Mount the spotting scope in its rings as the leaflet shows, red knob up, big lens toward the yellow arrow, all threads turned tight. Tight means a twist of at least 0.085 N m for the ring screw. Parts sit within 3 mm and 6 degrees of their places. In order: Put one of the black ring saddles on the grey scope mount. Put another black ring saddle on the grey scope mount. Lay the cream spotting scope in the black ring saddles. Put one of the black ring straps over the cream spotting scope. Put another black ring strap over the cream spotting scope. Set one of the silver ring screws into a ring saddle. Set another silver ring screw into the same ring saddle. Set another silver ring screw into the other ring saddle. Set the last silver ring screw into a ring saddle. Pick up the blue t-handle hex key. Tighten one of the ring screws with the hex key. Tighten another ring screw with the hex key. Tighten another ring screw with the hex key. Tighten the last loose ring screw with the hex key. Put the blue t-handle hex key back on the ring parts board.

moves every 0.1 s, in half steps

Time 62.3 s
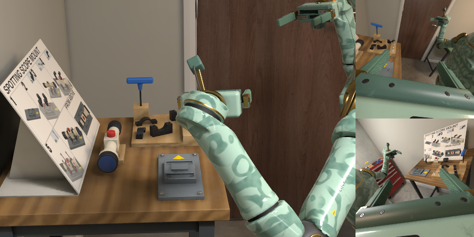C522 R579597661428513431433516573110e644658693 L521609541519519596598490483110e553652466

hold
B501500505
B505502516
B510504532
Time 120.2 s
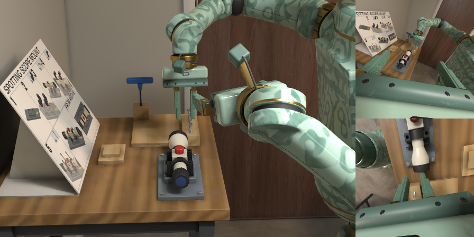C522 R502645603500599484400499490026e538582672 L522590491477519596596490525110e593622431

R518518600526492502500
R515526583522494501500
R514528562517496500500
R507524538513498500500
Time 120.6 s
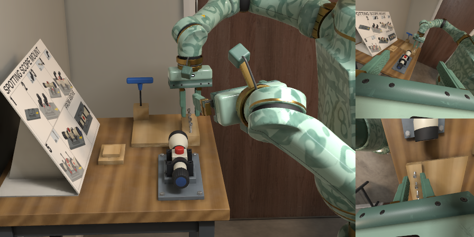C522 R505650619500600498401500486026e544581678 L522590491477519596596490525110e593622431

R504516518
hold
hold
hold
R500504500
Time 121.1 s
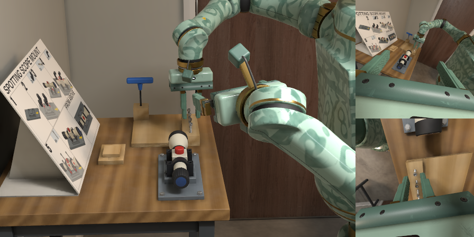C522 R505652620500600500401500486026e545581679 L522590491477519595596490525110e593622431

R498510499
R498516499
R500520500
R500518500
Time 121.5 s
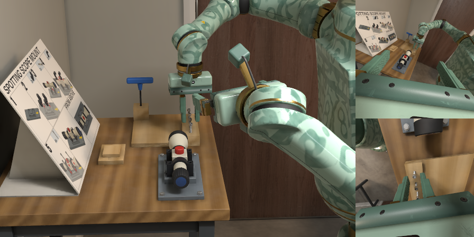C522 R505655620500600500401500486026e544583678 L522590491477519595596490525110e593622431

R501512498
hold
hold
R502500501
R502500501500498500474
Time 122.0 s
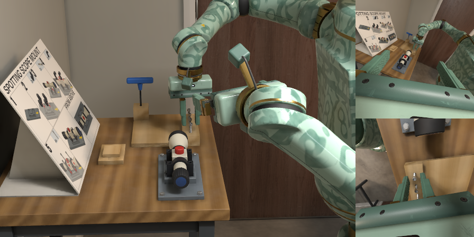C522 R505657620500600500401500486026e544584678 L522590491477519595596490525110e593622431

hold
hold
hold
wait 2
R500494500
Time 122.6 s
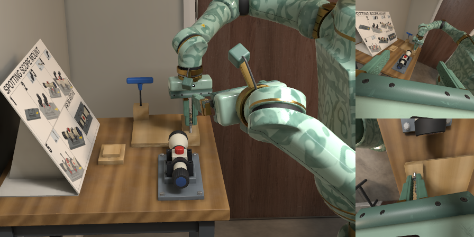C522 R505657620500600500401500485008e544584678 L522590491477519595596490525110e593622431

R500488500
R500478500
R500470500
R500464500
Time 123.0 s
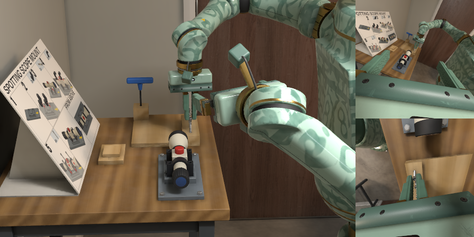C522 R505652620500600500401500485008e544582679 L522590491477519596596490525110e593622431

R501462498
R499458492500502500500
R497456480e492474487
R492450464500502500500e482468474
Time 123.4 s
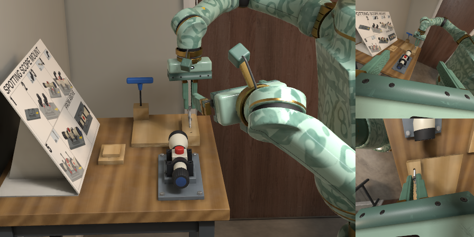C522 R504643617500600500401500486008e544577677 L522590491477519595596490525110e593622431

R489446447502502501500
R487446430502504501500
R482446420500504500500
R481456411500504500500
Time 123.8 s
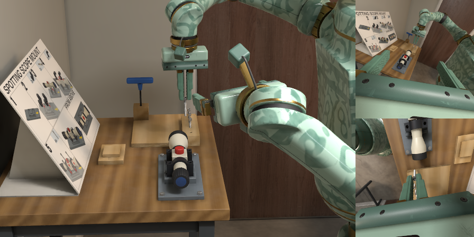C522 R501631601500600500401500489008e537571666 L522590491477519595596490525110e593622431

R481468409499504502500
R480488406499506502500
R480506406
R480520406499504502500
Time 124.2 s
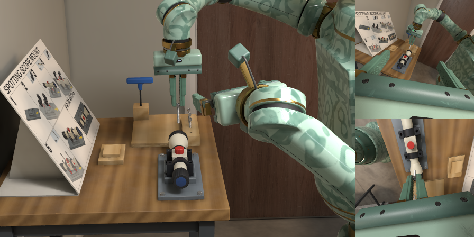C522 R497630581500600501400500492008e528569649 L522590491477519595596490525110e593622431

R479532407499504502500
R481538414499504502500
R484540424499504502500
R487538443
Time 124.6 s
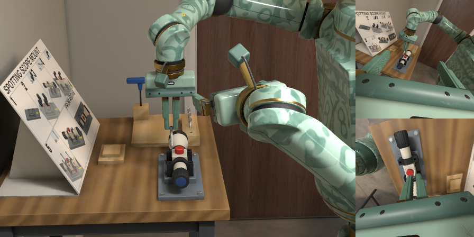C522 R493638563500600501400500495008e523574631 L522590491477519595596490525110e593622431

R491534461499502502500
R494526481
R499518494
R500510500
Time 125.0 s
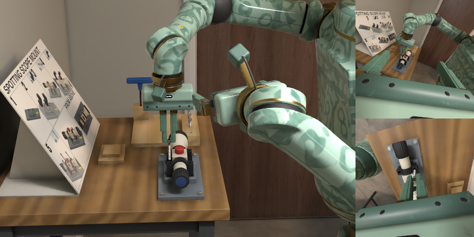C522 R492643559500600500400500496008e522577625 L522590491477519595596490525110e593622431

hold
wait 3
R502500501
R503502500499500502500
R503504500
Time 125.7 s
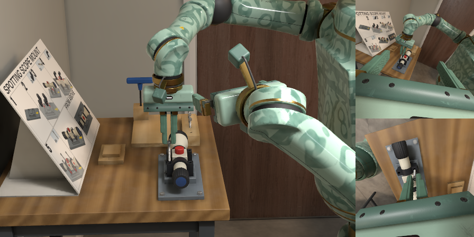C522 R492643559499600500400499496008e522578625 L522590491477519596596490525110e593622431

R501508498
R500516500
R500524500
R502532501
